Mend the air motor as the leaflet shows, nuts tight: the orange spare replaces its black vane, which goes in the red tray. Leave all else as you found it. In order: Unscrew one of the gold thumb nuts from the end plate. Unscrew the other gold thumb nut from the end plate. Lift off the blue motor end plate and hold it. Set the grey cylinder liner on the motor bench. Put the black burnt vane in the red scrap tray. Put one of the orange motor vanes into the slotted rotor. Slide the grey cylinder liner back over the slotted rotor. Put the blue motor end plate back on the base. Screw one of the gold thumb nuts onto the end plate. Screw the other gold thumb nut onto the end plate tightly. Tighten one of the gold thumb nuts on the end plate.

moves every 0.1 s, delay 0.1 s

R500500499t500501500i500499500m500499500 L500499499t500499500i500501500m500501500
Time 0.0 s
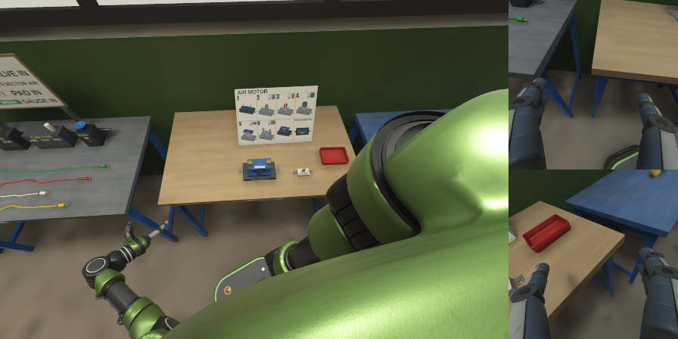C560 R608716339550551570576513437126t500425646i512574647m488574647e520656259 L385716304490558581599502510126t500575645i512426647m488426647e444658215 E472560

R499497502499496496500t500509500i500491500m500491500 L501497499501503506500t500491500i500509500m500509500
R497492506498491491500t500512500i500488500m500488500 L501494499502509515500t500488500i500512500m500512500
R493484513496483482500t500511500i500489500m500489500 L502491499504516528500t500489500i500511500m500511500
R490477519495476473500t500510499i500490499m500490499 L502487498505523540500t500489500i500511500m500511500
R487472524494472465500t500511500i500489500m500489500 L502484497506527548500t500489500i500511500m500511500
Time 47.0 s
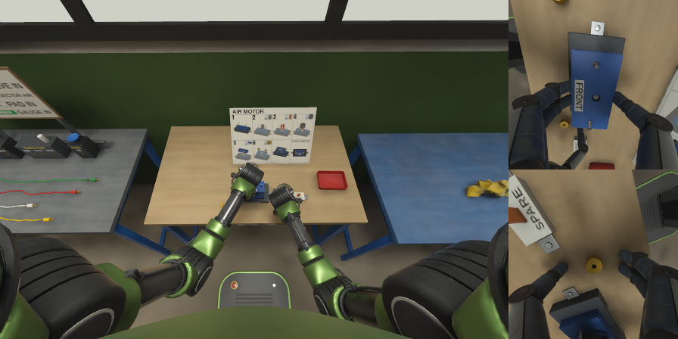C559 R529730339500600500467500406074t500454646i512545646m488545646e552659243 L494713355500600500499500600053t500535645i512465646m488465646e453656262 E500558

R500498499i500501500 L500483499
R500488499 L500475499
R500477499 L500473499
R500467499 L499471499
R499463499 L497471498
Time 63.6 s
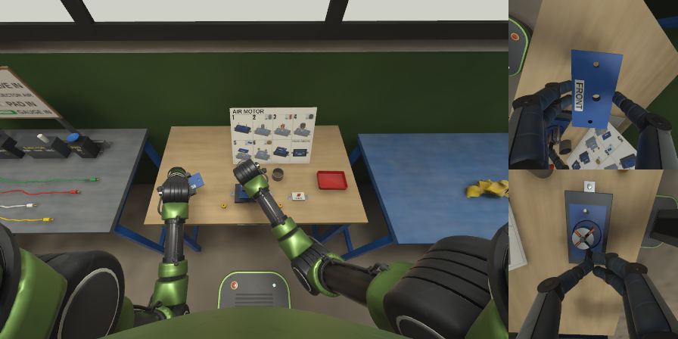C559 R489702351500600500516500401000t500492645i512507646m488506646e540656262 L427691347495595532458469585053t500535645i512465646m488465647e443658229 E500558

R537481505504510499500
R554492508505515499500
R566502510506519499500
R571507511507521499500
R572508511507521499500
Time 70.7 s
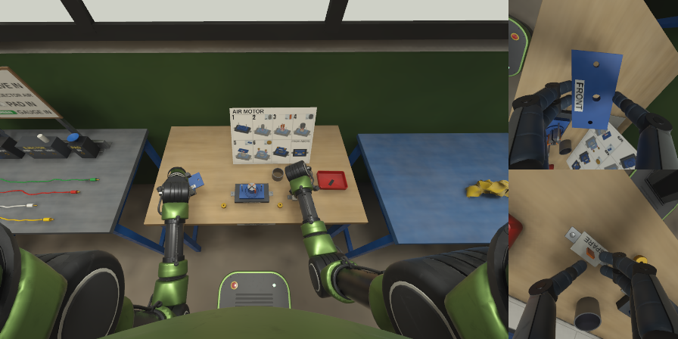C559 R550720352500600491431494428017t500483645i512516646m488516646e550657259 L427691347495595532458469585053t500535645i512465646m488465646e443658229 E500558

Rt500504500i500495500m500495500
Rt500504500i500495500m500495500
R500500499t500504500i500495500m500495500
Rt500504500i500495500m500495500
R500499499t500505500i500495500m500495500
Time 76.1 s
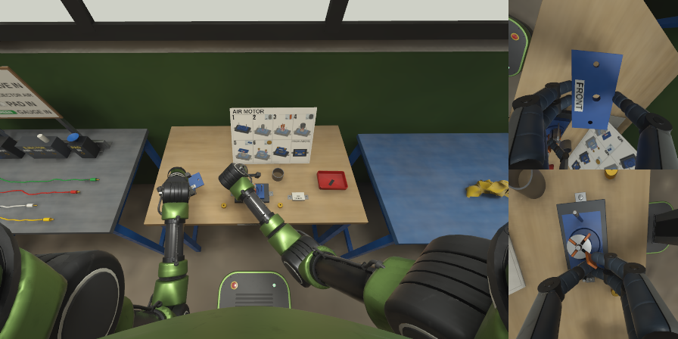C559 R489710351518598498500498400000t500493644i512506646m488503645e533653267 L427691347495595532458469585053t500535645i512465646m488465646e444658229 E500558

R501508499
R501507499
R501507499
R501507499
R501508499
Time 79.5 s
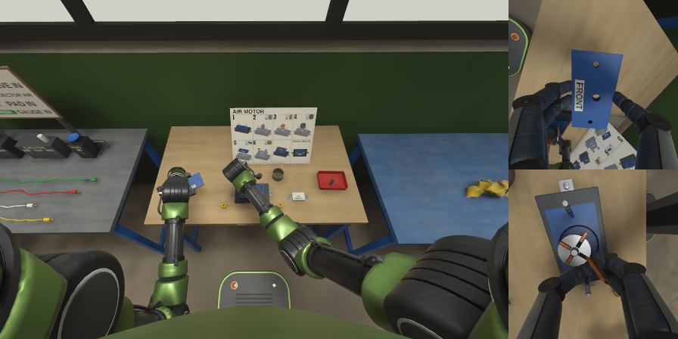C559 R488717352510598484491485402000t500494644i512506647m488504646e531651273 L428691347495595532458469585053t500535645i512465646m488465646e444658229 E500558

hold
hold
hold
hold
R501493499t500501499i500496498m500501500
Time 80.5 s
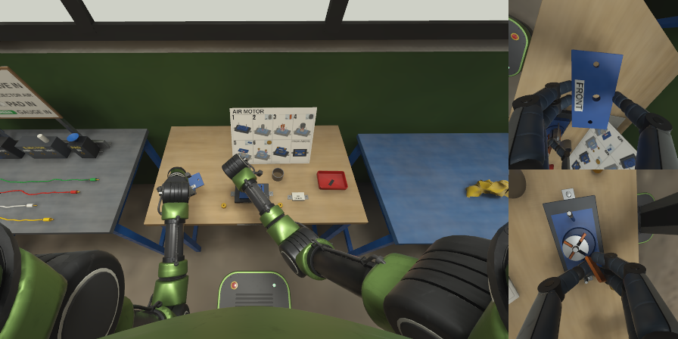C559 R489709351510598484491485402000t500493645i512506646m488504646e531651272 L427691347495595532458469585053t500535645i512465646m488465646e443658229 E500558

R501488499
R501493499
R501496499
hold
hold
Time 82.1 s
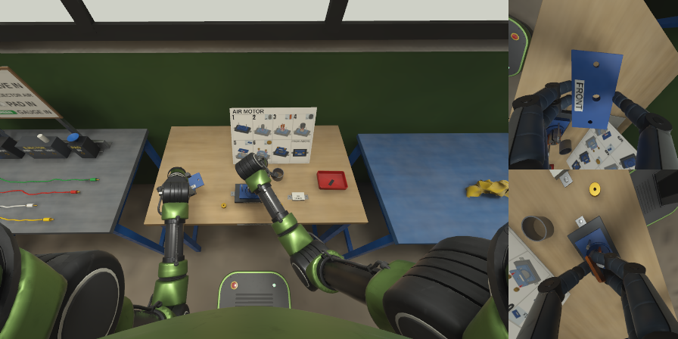C559 R504698354501600503456503410000t500493645i512506646m488503645e539655264 L427691347495595532458469585053t500535645i512465646m488465646e443658229 E500558

R538502505513526508500
R540504506509527509500
R541507507505527510500
R542511509500528511500
R541516510495527511500
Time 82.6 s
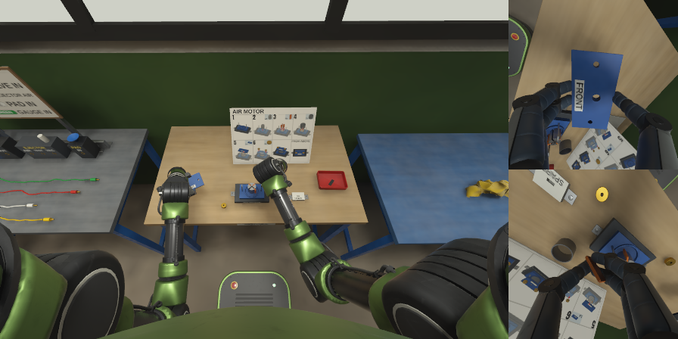C559 R520700358493598518425506434000t500493645i512506646m488503645e545657258 L427691347495595532458469585053t500535645i512465646m488465646e443658229 E500558

R541519511490527510500
R540521510486526509500
R539521511484525508500
R539522510484525507500
R539522511483525506500
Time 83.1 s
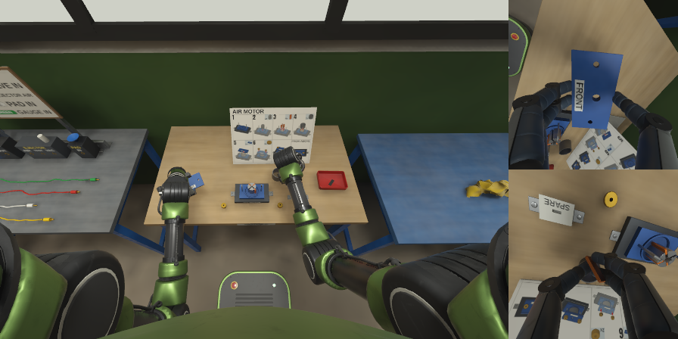C559 R536708362484598506406487467000t500493645i512506646m488503645e547655267 L427691347495595532458469585053t500535645i512465646m488465646e443658229 E500558

R540523511483525505500
R540522511482525505500
R538523510482524504500
R532526509484520503500
R525530506488515501500
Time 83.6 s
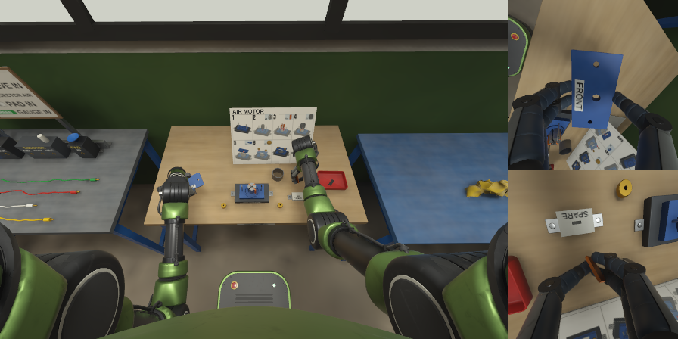C559 R551718366475596489403476506000t500493645i512506646m488503645e550648286 L427691347495595532458469585053t500535645i512465646m488465646e443658228 E500558

R515530503493509500500
R507527499
R502517498
hold
hold
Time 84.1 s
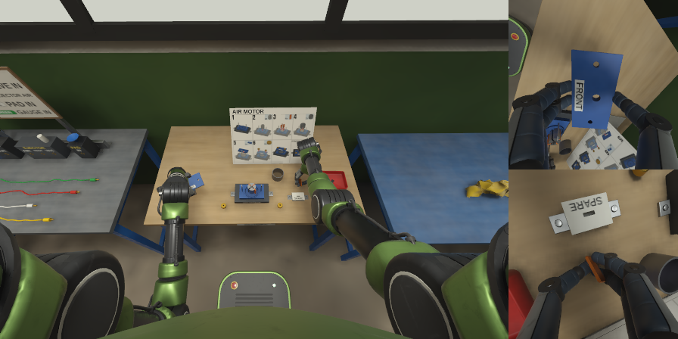C559 R556729367473595483405477519000t500493645i512506646m488503645e553639300 L427691347495595532458469585053t500535645i512465646m488465646e443658228 E500558

hold
hold
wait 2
R499500499
hold
hold
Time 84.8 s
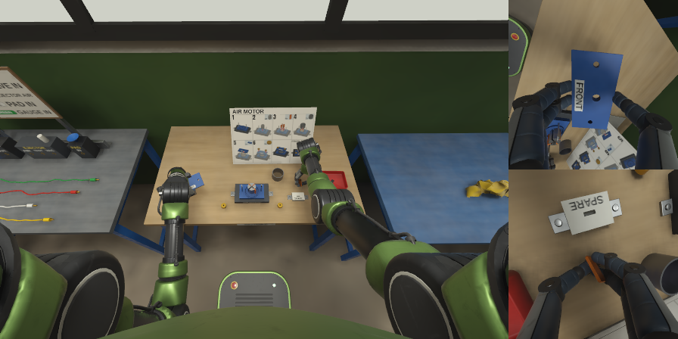C559 R556730368474595484405477519000t500493645i512506646m488503645e553639300 L427691347495595532458469585053t500535645i512465646m488465646e443658228 E500558

hold
R500498499t500502499i500496498m500499500
Rt500501500i500499500
Rt500499500i500501500m500501500
R500498499t500498500i500502500m500502500
Rt500496500i500503500m500504500
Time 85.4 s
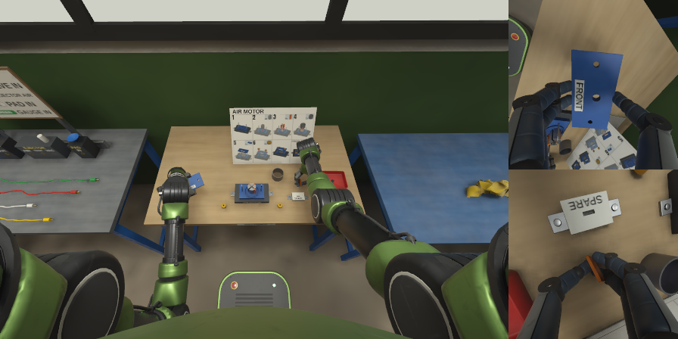C559 R556729368474595484405477519000t500492645i512507647m488504645e553638300 L427691347495595532458469585053t500535645i512465646m488465646e443658228 E500558

R500498499t500495500i500504500m500505500
R500498499t500488500i500512500m500514501
Rt500481500i500520500m500522501
R500498498t500483500i500518500m500520501
R500498498t500486501
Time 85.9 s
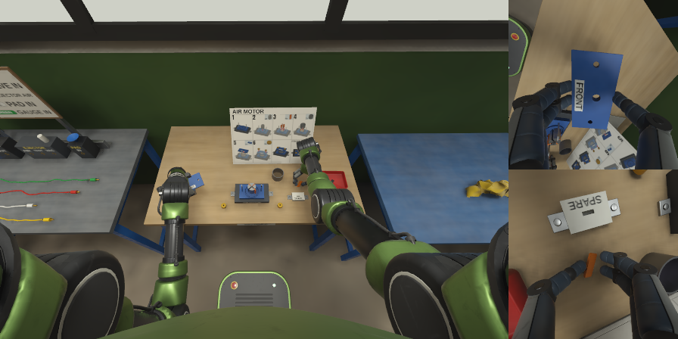C559 R556729368474595484405477519026t500478645i512522647m488520646e553638300 L427691347495595532458469585053t500535645i512465646m488465646e443658228 E500558

Rt500489501m500506500
Rt500491501
R501500498t500492501
R501500498
R501500498
R501498498
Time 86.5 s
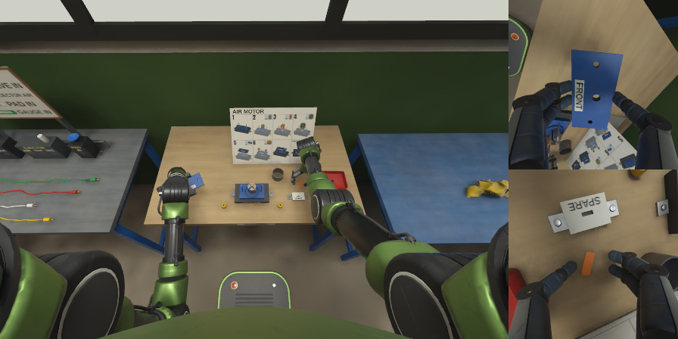C559 R556728368474595484404477519045t500467645i512530647m488530647e553639300 L427691347495595532458469585053t500535645i512465646m488465646e443658228 E500558

R501489498
R500479498t500497501
R500472499t500502500
R500472498t500505500
R500480498
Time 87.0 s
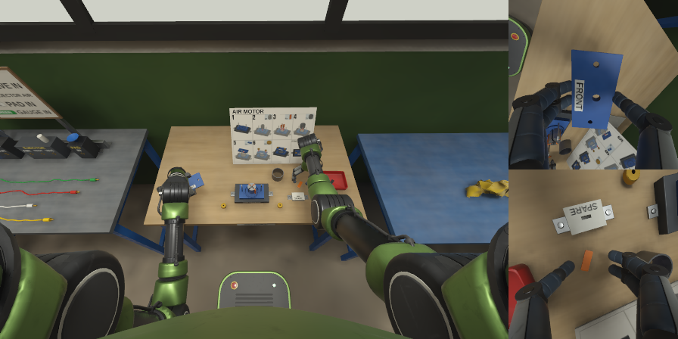C559 R556722368474595484405477519048t500465646i512530647m488530647e553641297 L427691347495595532458469585053t500535645i512465646m488465646e443658228 E500558

hold
hold
hold
R500499499
hold
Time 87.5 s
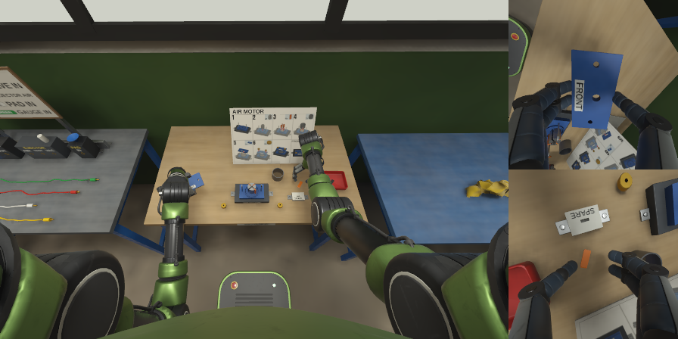C559 R556718368474595484405477519044t500468646i512530647m488530647e553642295 L427691347495595532458469585053t500535645i512465646m488465646e443658228 E500558

hold
Rt500498501i500502501m500503501
Rt500488503i500513503m500513503
Rt500475503i500525503m500528503
Rt500467500i500536500m500533500
Rt500470497i500532497m500531497
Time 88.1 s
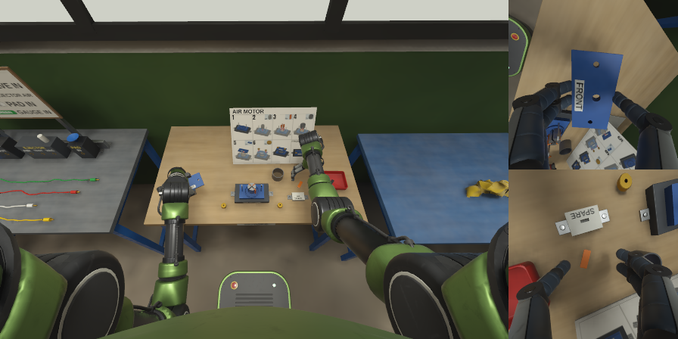C559 R556718368474595484405477519079t500451649i512547650m488548650e553642296 L427691347495595532458469585053t500535645i512465646m488465646e443658228 E500558

Rt500479496m500520496
hold
Rm500504499
hold
R500499498501503498500t500509500i500492500m500491500
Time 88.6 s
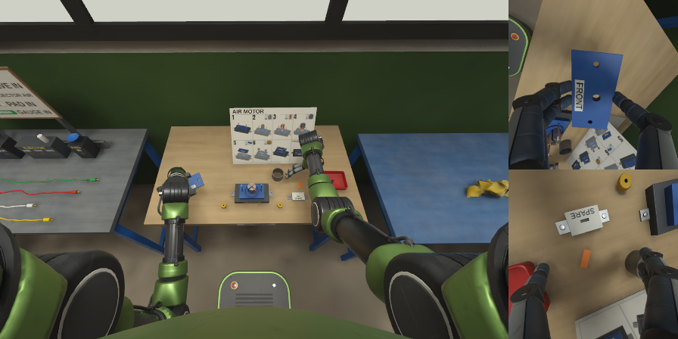C559 R556718368474595484405477519126t500425645i512573647m488574646e553642296 L427691347495595532458469585053t500535645i512465646m488465646e443658228 E500558

R499499496502508494500t500512500i500489500m500487500
R498500494503513489500t500511500i500489500m500488500
R497500493504515487500t500511499i500490499m500489499
R497500493505517486500t500511500i500490500m500488500
R497500493506517486500t500511500i500490500m500488500
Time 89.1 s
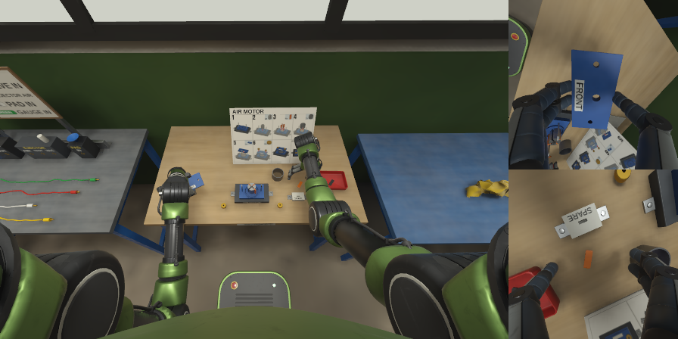C559 R556718366483598490406487531100t500441646i512558647m488557646e551644293 L427691347495595532458469585053t500535645i512465646m488465646e443658228 E500558

R497503494506517487500t500512500i500489500m500487499
R497509494505516488500t500511497i500489498m500488494
R498516495504512491500t500511493i500489494m500488489
R499521496t500513486i500488488m500488486
R499519498502503498500t500512487i500488486m500489490
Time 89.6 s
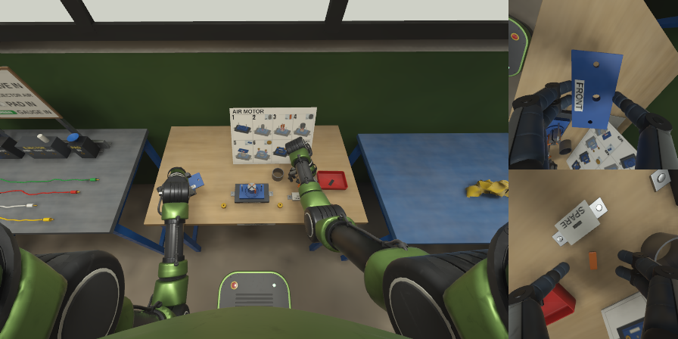C559 R555722365499600499414499551063t500459641i512541643m488537639e548645290 L427691347495595532458469585053t500535645i512465646m488465646e443658228 E500558

Rt500511491i500489490m500489495
R500505499t500510496i500490495m500490498
Rt500509498i500491498m500494499
Rt500506499i500494499m500495499
Rt500505500i500495500
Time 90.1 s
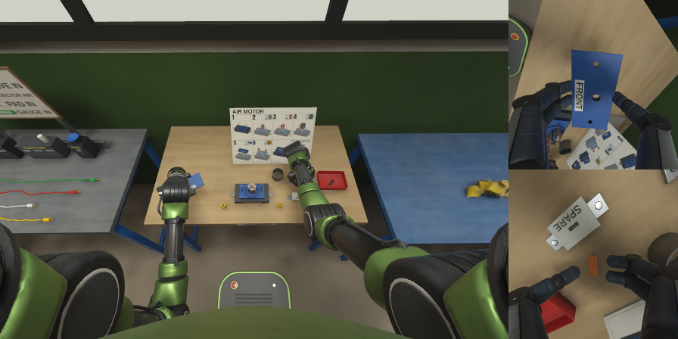C559 R555726365499600500415499552031t500475630i512524631m488523631e548645291 L427691347495595532458469585053t500535645i512465646m488465646e443658228 E500558

Rt500502499i500499499
Rt500502500i500498500
Rt500502499i500498499m500498499
Rt500500501i500498500m500499500
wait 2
R500501499
R500503499
R500505499
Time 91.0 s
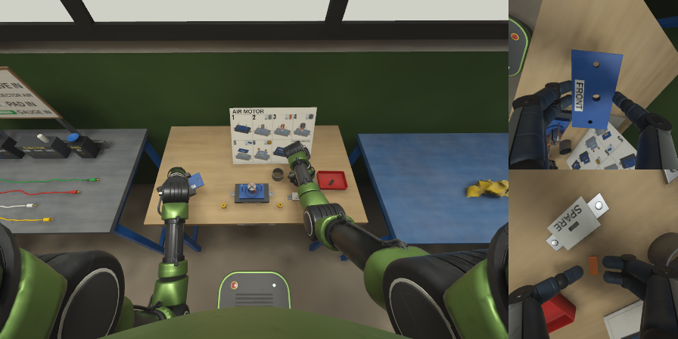C559 R555726365499600500415499552024t500478630i512520630m488520630e548645291 L427691347495595532458469585053t500535645i512465646m488465646e443658228 E500558

R500506499
R500506499
R500507498
R500507498
R500507499500500499500
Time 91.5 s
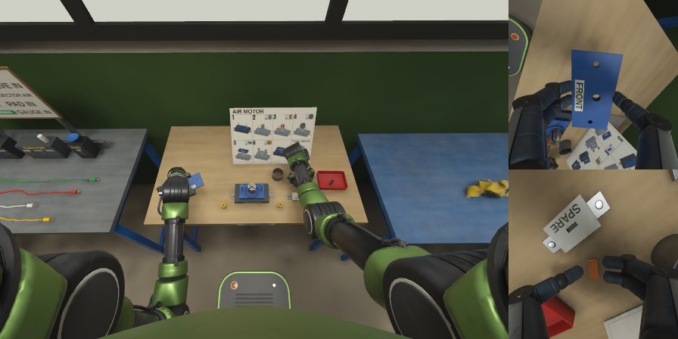C559 R555729365499600500415499552024t500478630i512520630m488520630e548644292 L427691347495595532458469585053t500535645i512465646m488465646e443658228 E500558

R500507499
R501507499
R501507499
R501506499
R500506499
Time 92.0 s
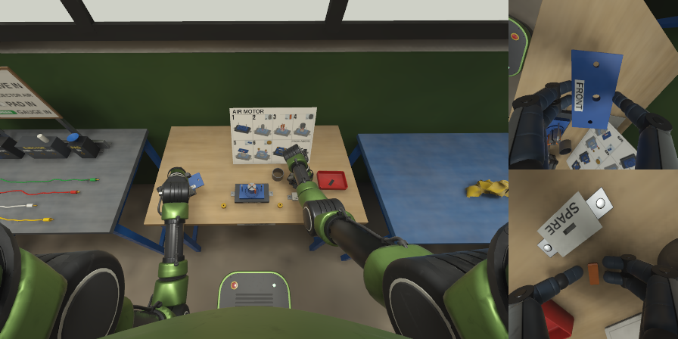C559 R555732365500600500414500552024t500478630i512520630m488520630e548643294 L427691347495595532458469585053t500535645i512465646m488465646e443658228 E500558

R500506499
R500507499
R500499499
hold
hold
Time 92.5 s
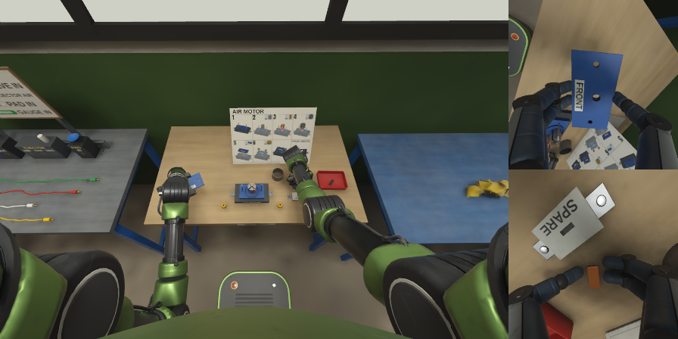C559 R555734365501600500415500552024t500479629i512520630m488520630e547642296 L427691347495595532458469585053t500535645i512465646m488465646e443658229 E500558

hold
Rt500501500
hold
hold
Rt500505500i500495500m500495500
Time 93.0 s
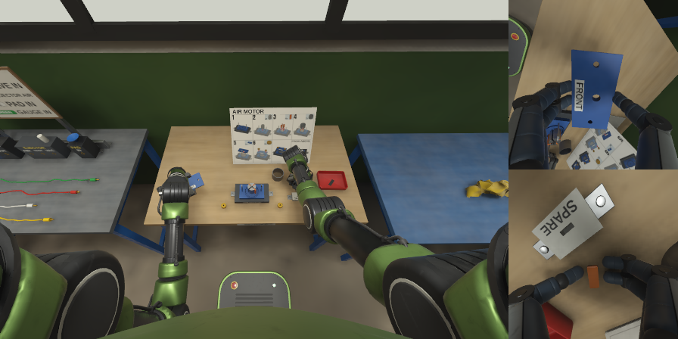C559 R555734365500600500415500552024t500479630i512520630m488520630e547642295 L427691347495595532458469585053t500535645i512465646m488465646e443658228 E500558

Rt500505500
Rt500505500m500495500
Rt500505500i500495500m500495500
Rt500505500i500495500m500495500
Rt500505500m500495500
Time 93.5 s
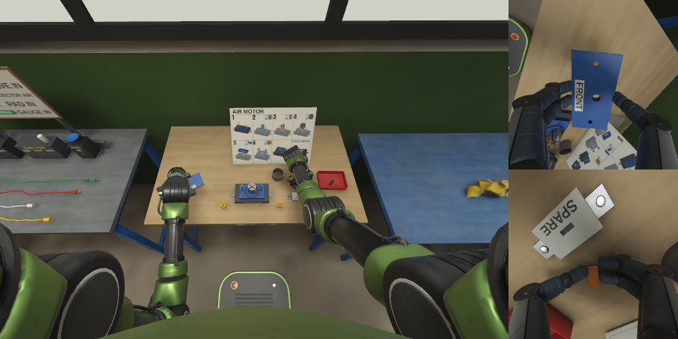C559 R555734365500600500415500552011t500486630i512514630m488514630e547642295 L427691347495595532458469585053t500535645i512465646m488465646e443658228 E500558

Rt500505500i500495500m500495500
Rt500500499i500495501m500500499
Ri500495500m500500499
Rt500499500i500495500
Rt500503499i500500499m500497499
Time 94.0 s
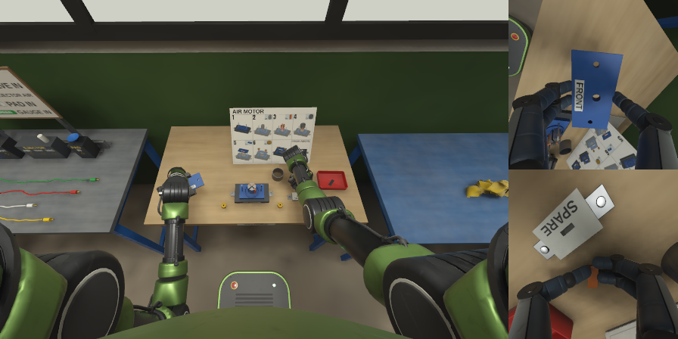C559 R555734365500600500414500552004t500489629i512507631m488512630e547642295 L427691347495595532458469585053t500535645i512465646m488465646e443658228 E500558

Rt500505499i500500499m500496499
R500499498
hold
Rt500503498
Rm500495498
